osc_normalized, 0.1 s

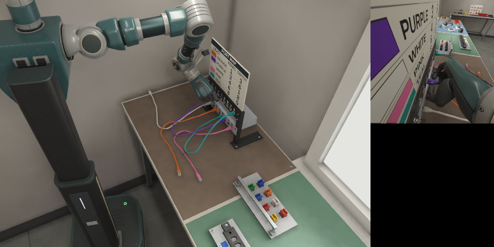R 161 -622 977, 8 -54 -84, -98 -18 2, 8, tips 17 31 106, 18 63 108, 6 45 64, -10 43 57, -22 41 52. Base. Camera -835 -306 1908, 67 -12 -73, -18 -98 0

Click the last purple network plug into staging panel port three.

[-0.010, 0.022, -0.003, 0.002, -0.018, 0.001, 0.85, 0.000, 0.000, 0.000, 0.000, 0.000, 0.000, 0.000, -0.003, 0.012, 0.000, -0.003, 0.006, -0.003, -0.001, 0.007, 0.000, 0.000, 0.000]
